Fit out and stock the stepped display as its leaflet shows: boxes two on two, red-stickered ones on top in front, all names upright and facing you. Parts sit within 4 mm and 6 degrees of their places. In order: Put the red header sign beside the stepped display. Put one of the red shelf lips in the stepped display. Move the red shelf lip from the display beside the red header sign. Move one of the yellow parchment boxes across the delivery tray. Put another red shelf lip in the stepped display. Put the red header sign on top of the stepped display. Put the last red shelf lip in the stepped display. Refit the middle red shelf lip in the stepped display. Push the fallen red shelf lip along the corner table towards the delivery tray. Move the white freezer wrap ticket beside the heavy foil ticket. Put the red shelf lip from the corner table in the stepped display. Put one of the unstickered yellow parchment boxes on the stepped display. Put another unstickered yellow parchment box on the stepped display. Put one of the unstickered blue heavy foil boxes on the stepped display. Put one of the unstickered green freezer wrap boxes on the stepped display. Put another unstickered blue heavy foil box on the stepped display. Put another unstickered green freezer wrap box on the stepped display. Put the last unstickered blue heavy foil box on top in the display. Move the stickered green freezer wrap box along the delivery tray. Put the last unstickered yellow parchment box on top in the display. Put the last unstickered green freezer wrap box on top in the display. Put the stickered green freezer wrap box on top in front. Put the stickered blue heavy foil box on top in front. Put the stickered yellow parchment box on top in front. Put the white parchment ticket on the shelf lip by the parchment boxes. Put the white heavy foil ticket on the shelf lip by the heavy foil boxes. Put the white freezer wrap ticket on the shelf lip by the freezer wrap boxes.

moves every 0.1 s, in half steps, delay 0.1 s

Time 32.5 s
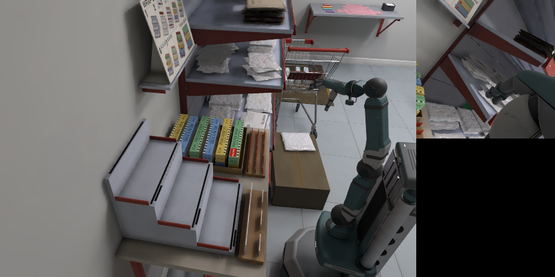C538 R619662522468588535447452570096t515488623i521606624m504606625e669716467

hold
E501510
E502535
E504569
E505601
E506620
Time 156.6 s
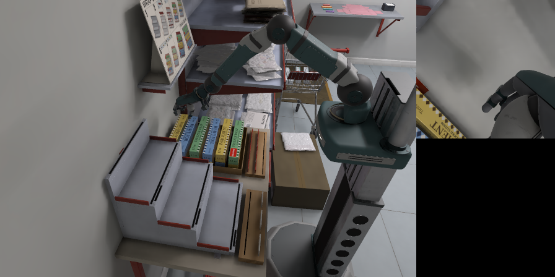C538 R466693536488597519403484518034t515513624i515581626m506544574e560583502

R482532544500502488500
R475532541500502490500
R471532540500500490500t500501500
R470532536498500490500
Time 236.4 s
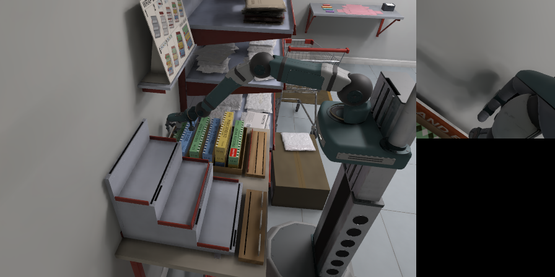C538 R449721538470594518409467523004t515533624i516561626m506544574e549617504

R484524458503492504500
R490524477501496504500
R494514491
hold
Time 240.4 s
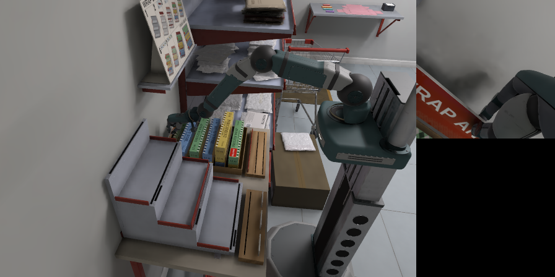C538 R453713533467593514411464527000t515540624i517554626m506545563e551604503

R539408513487514517500
R542400509482518522500
R543396500478518524500
R541396489476516527500
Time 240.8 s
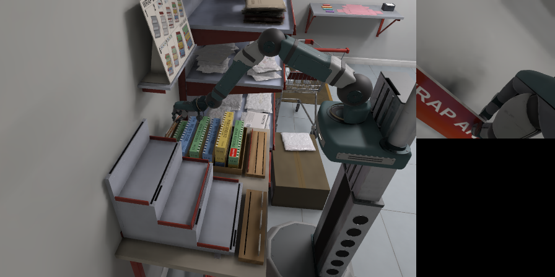C538 R460693535456589509420456540000t515540624i517554626m506545563e558587503

R537398471476514527500
R533404455474510525500
R527414438474504523500
R521422425475500521500
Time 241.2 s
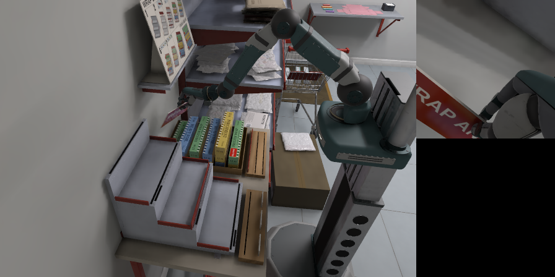C538 R467672528440580499433451555000t515540624i516554626m506545563e568571498

R517430414477496518500
R514434408476494515500
R511440404478492512500
R506444401479490510500
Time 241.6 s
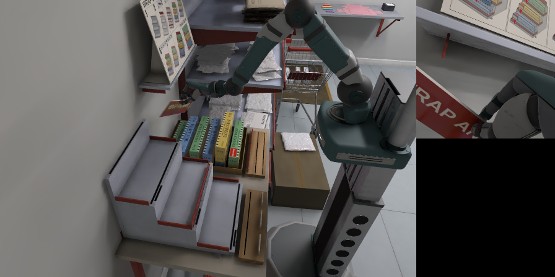C538 R471658510431571485437452561000t515540624i516554626m506545563e575562490

R502446398483488505500
R495446397486486503500
R489448396492484499500
R479448398495482497500
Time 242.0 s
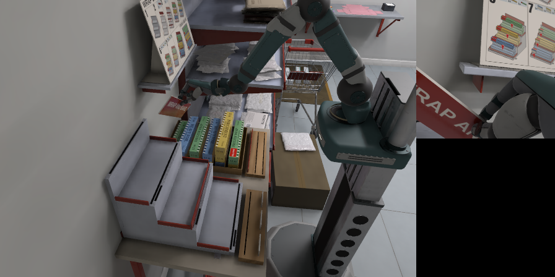C538 R471646490431566471433457561000t515540624i516554626m506545563e581556482

R462446403502480491500
R447446408510480488500t503510497
R432450417518478487500
R422456427522480486500
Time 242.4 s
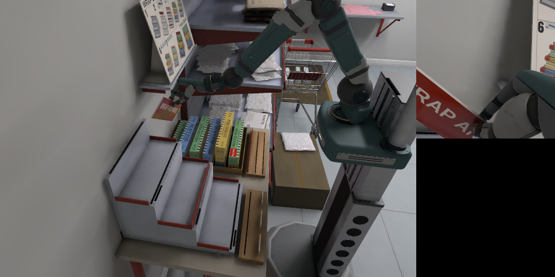C538 R462636470440571464423459549000t515540624i517554626m506545563e583555476

R415468444522482486500
R416480463518486489500
R429492480513492494500
R450500495508496499500
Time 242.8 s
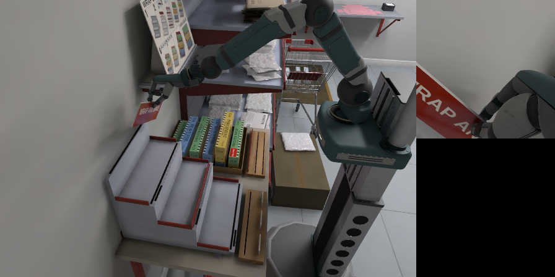C538 R446630460451581469414461534000t515540624i517554626m506545563e575561473

R474502503
hold
R498500502500500500500
hold
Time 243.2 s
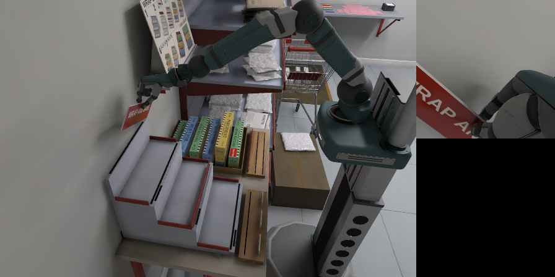C538 R441630460451582470414461532000t516540624i517554626m506545563e572563473

hold
R498512498503498506500
R493524493504496509500
R490530492504496509500
